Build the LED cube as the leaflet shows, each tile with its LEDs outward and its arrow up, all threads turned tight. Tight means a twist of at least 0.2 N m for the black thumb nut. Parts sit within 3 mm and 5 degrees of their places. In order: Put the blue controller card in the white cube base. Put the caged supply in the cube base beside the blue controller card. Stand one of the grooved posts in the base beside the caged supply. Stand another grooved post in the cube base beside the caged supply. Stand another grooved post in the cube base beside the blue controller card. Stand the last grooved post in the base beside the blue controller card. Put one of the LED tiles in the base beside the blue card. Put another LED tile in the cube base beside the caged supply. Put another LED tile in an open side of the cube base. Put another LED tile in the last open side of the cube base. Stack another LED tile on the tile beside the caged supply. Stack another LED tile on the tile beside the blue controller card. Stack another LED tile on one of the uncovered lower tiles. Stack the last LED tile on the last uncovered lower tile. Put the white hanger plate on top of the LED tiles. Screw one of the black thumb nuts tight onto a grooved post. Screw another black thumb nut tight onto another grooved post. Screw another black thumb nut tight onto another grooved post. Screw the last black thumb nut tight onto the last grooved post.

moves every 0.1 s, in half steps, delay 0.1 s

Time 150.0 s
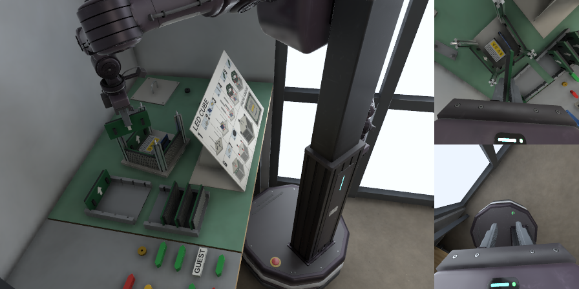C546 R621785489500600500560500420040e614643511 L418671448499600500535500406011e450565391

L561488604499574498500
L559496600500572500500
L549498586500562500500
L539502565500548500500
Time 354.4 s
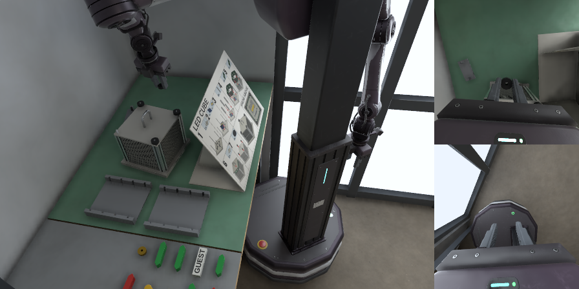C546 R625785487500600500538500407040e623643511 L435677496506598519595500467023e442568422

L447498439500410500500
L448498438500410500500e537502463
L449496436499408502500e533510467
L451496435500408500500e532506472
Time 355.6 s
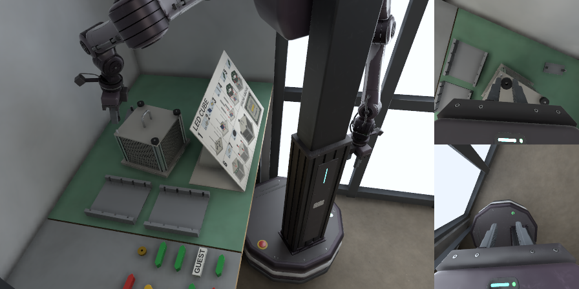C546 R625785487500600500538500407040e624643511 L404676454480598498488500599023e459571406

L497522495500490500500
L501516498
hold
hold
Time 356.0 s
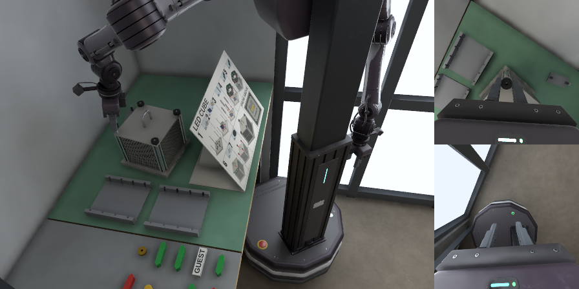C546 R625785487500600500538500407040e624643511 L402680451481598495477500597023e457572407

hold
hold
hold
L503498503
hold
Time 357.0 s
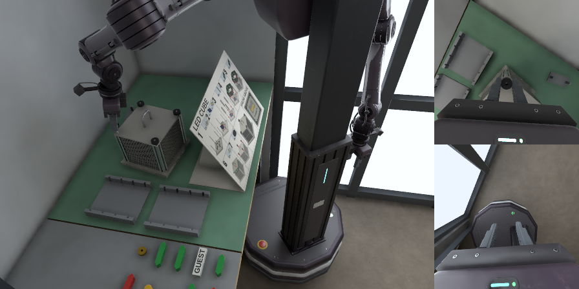C546 R625785487500600500538500407040e624643511 L403681451481598495477500597023e457572407

L502506501
L502506501
L503508500
L503508500
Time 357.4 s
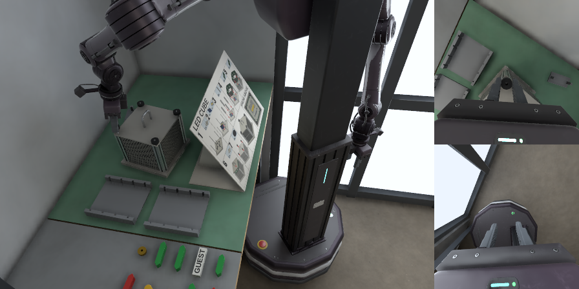C546 R625785487500600500538500407040e624643511 L403682451481598495477500597023e456572408

L502506501
L502506501
L503508500
L503506500
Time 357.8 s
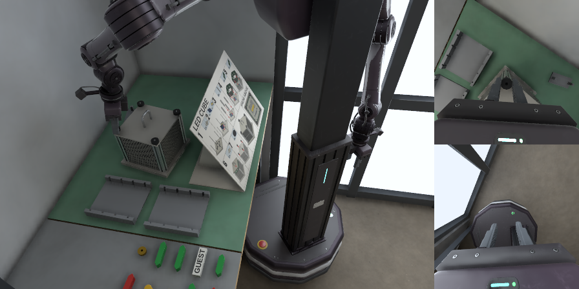C546 R625785487500600500538500407040e624643511 L403684451481598495477500597023e455572408

hold
L502498501
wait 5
L503498503500500500511
hold
hold
hold
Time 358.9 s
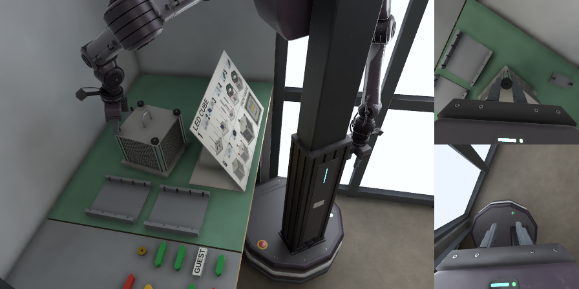C546 R625785487500600500538500407040e624643511 L403685451481598495477500597023e455572408

hold
hold
hold
hold
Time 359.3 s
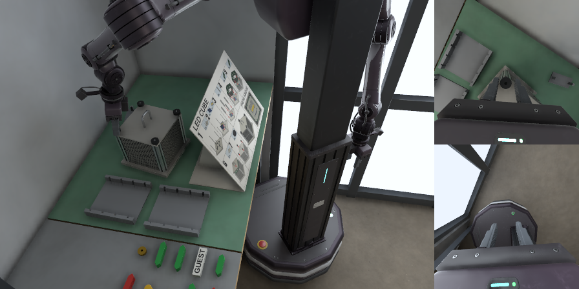C546 R625785487500600500538500407040e624643511 L403685452481598495477500597034e455572409

hold
L503498500501500496500
L503500500503500490500
L503502500504500483500
L503502500505500475500
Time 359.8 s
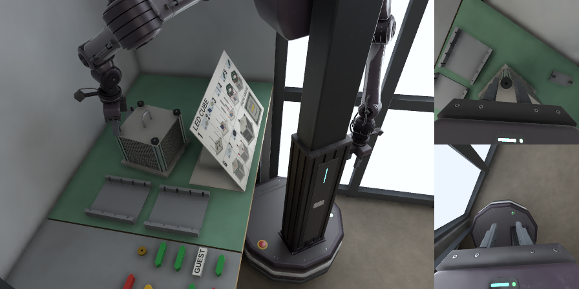C546 R625785487500600500538500407040e624643511 L403685451486599497477500597034e454573409

L504500501505500478500
L504498501503500487500
hold
hold
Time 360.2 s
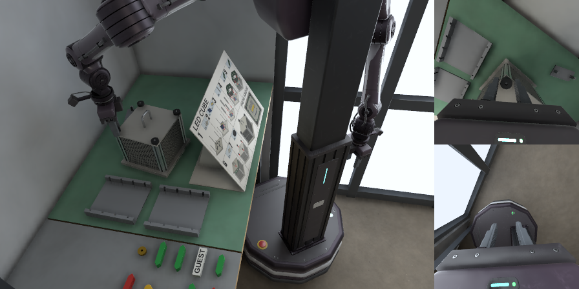C546 R624785487500600500538500407040e624643511 L403685451499600500477500597034e450573413

L503498500500500500500
hold
L500498500500500500466
L502498501
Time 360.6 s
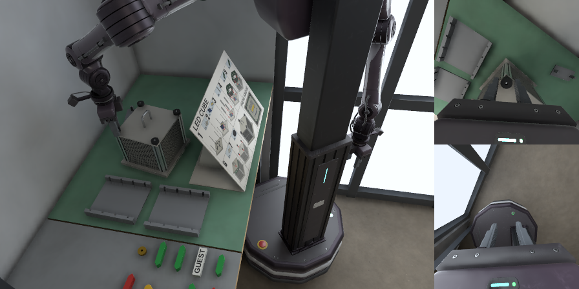C546 R625785487500600500538500407040e624643511 L403685451500600500477500597034e450573413

hold
hold
hold
hold
hold
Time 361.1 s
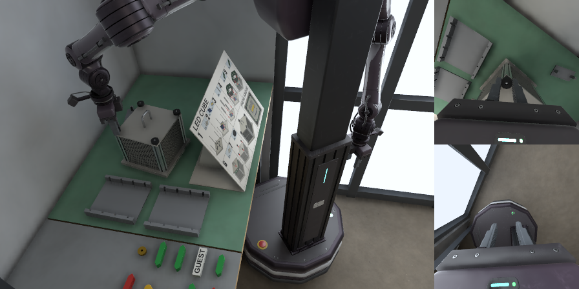C546 R625785487500600500538500407040e624643511 L403685451500600500477500597023e450573413

hold
L502500501500546500500
L502500501500594500500e492484509
L502500501501608498500
L502500501501608498500
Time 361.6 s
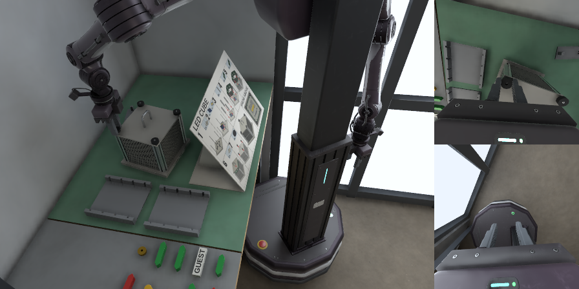C546 R625785487500600500538500407040e624643511 L403685451500600500523500597023e449571414

L502500501500610500500
L502500501500610500500e491484511
L502500501500610500500
L502500501500610500500
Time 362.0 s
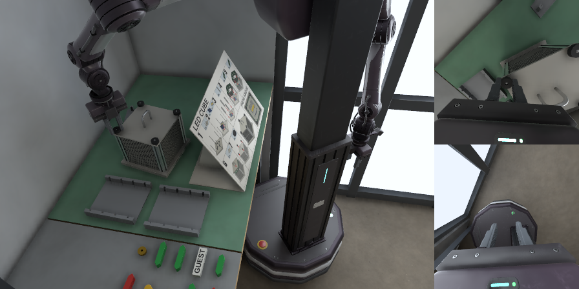C546 R625785487500600500538500407040e624643511 L403685451500600499588500548023e447566416

L503500503500610500500
L503500503500610500500e495492506
L503500503501610498500
L503500503500608500500
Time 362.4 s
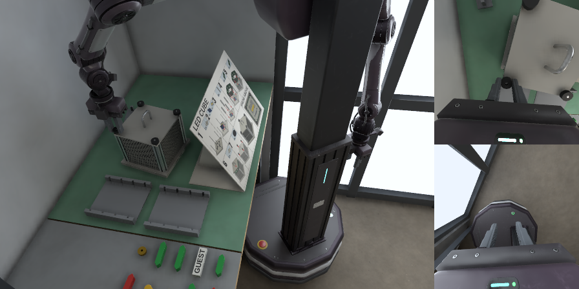C546 R625785487500600500538500407040e624643511 L403685451500600499594500466023e445563419

L503500503500610500500
L504500501500610500500
L504500501500610500500e494492510
L504500501500610500500
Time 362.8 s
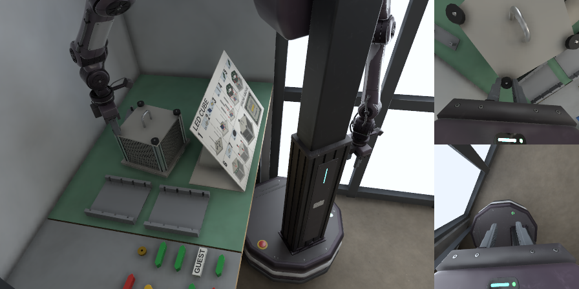C546 R625785487500600500538500407040e623643510 L403685451500600500537500407023e443559421

L504500501500610500500
L504500501498610499500
L504500501500610500500e494494510
L504500501500608500500
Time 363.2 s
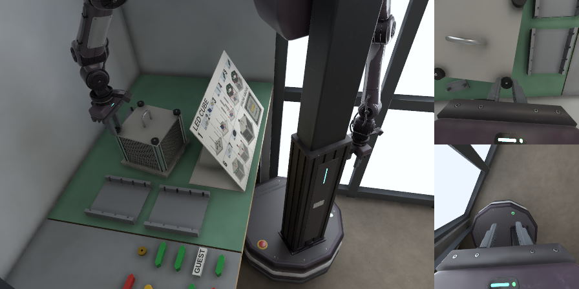C546 R625785487500600500538500407040e624643511 L403685451499600500455500411023e442557424

L504500501498608499500
L503500500500610500500
L503500500500610500500e495496509
L503500500500610500500
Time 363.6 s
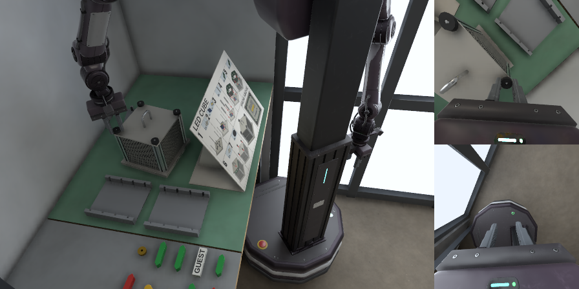C546 R625785487500600500538500407040e624643511 L403685451500600500404500474023e441555426

L503500500500610500500
L503500500500602500500
L503500500500562500500
L503500500500522500500
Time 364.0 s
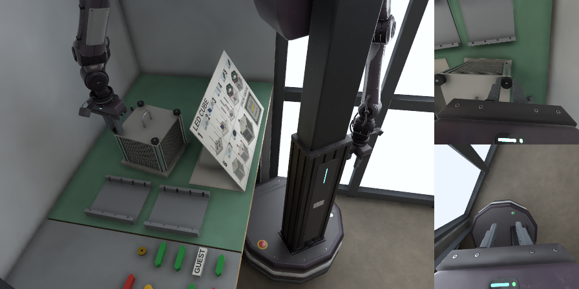C546 R625785487500600500538500407040e624643511 L403685451500600501412500548023e440553429

hold
hold
L503500500500498500510
hold
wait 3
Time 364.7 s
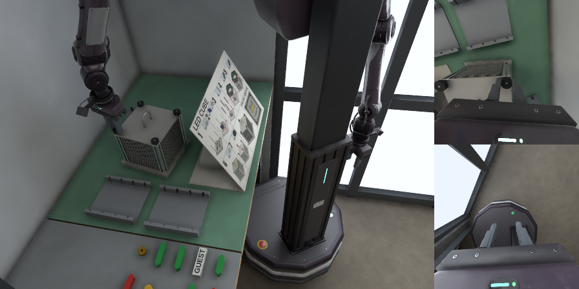C546 R625785487500600500538500407040e624643511 L403685451500600501415500552023e440553429

hold
L500498500499490502500
L501498498499452502500e505510488
L503498500500410500500
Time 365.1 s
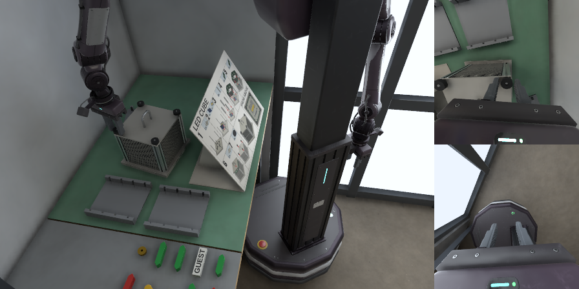C546 R625785487500600500538500407040e624643511 L403686451500600500413500550033e439553429

L501498498500392500500
L503498497500390500500
L502498501500390500500
L503498500500388500500e506512487
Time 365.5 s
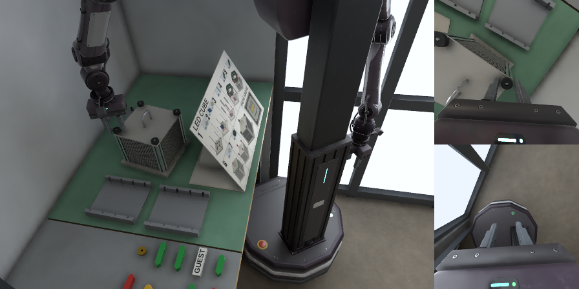C546 R625785487500600500538500407040e624643511 L403686451500600500403500476033e441555427

L503498500500388500500
L503498500500388500500
L503498500500388500500
L502498501500390500500e507516485
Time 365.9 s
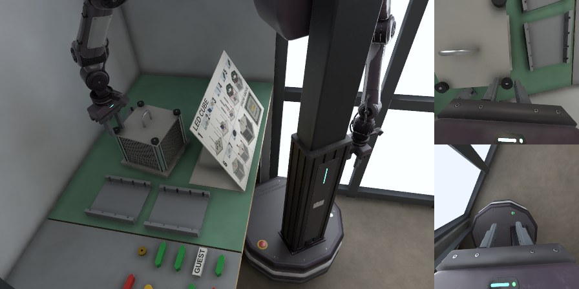C546 R625785487500600500538500407040e624643511 L403686451500600500455500411033e442557424

L501498498500390500500
L501498498500388500500
L504498498500388500500
L503498500500390500500
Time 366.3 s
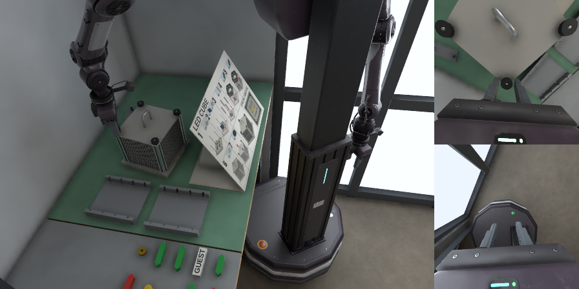C546 R625785487500600500538500407040e624643511 L403686451500600500538500408033e443560421

L503498500498390499500e506516490
L502498501498388499500
L502498501500388500500
L503498500500390500500e508516488
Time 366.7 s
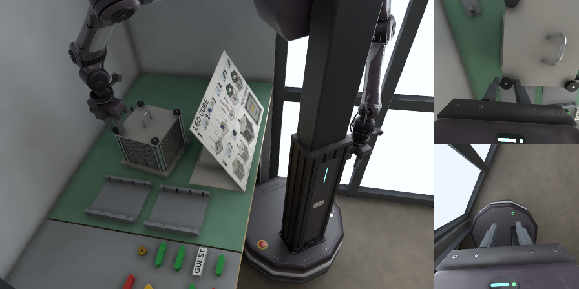C546 R625785487500600500538500407040e624643511 L403685451500600500595500468033e445563419

L503498500500390500500
L501500498500388500500
L501500498500388500500e509520489
L502498501500390500500
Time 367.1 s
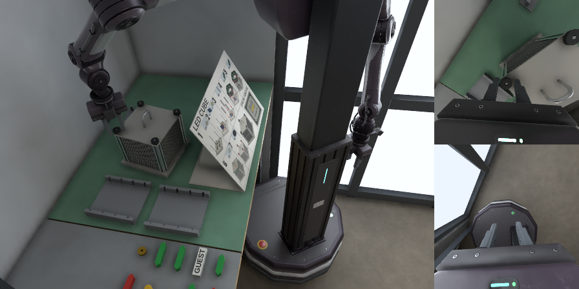C546 R625785487500600500538500407040e623643510 L403686451500600500586500551033e446566417

L502496501500388500500
L503498500500388500500e511524491
L503500500500390500500
L503498500500398500500
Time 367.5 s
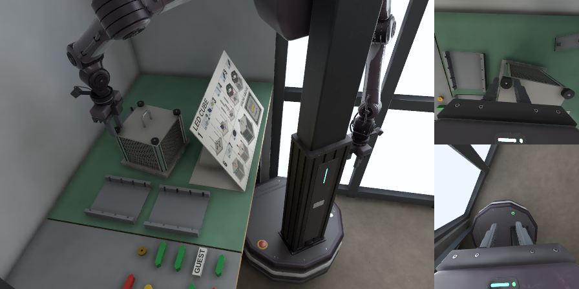C546 R625785487500600500538500407040e624643511 L403685451500600500518500598033e449571414

L501498498500436500500
L503498500500478500500
hold
hold
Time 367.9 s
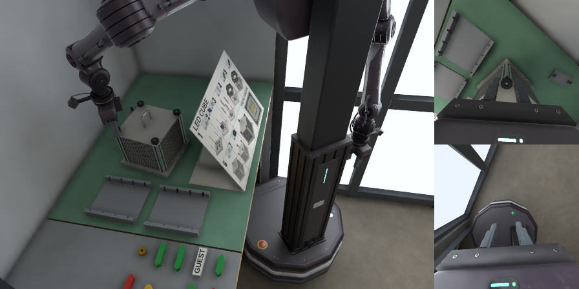C546 R625785487500600500538500407040e624643511 L403686451500600500468500595033e450573413

L502498501500500500467
hold
hold
hold
hold
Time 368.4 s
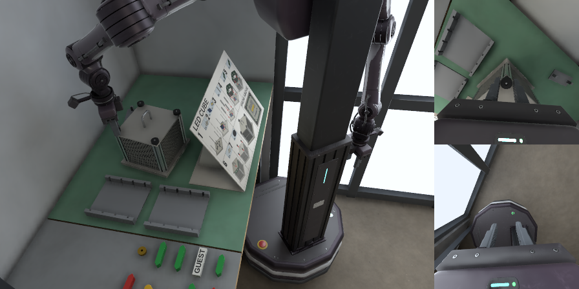C546 R625785487500600500538500407040e624643511 L403685451500600500468500595024e450573413

hold
L502498501500508500500
L502498501500548500500e497496503
L502498501500590500500
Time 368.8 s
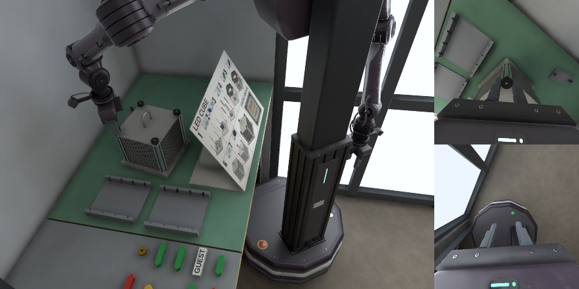C546 R625785487500600500538500407040e624643511 L403685451500600500476500597024e450573413

L502498501500608500500
L502498501500612500500
L502498501500612500500e490484512
L502498501500612500500
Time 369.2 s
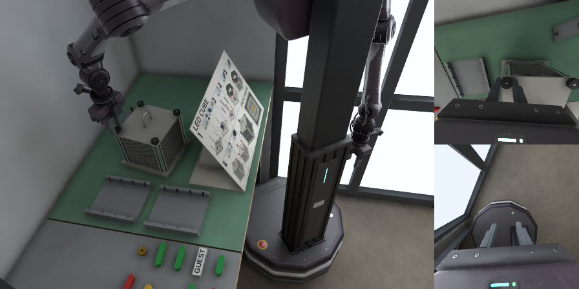C546 R625785487500600500538500407040e624643511 L403686451500600500555500584024e448568415

L502498501500612500500
L502498501500610500500
L503498503500610500500e495488506
L503498503500612500500
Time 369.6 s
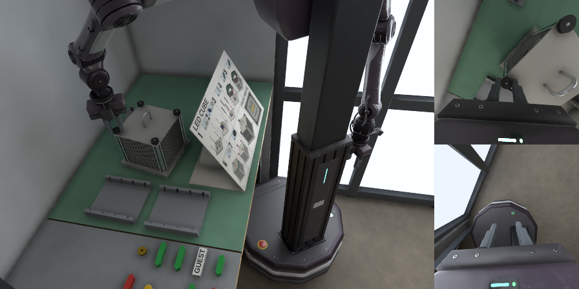C546 R625785487500600500538500407040e624643511 L403686451500600500599500514023e445564418

L503498503500612500500
L503498503500612500500
L503498503500612500500e494490510
L503498503500612500500
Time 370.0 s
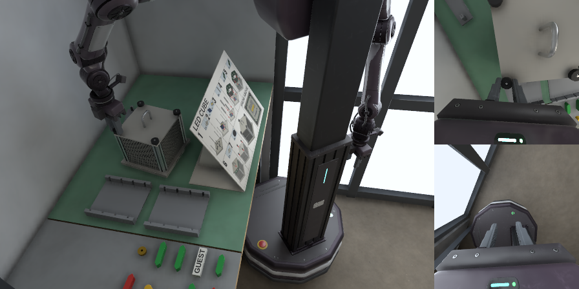C546 R625785487500600500538500407040e623643510 L403686451500600499575500434023e444561420

L504498501501610498500
L504498501501610498500
L504498501500612500500e494490510
L503498503500612500500
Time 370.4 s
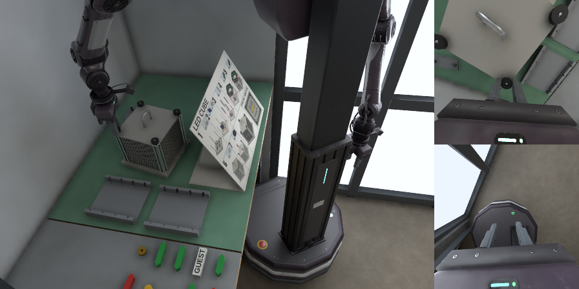C546 R625785487500600500538500407040e624643511 L403686451500600500499500400023e443558423

L503498503500612500500
L503498503500612500500e495494509
L503500503500610500500
L504500501500610500500
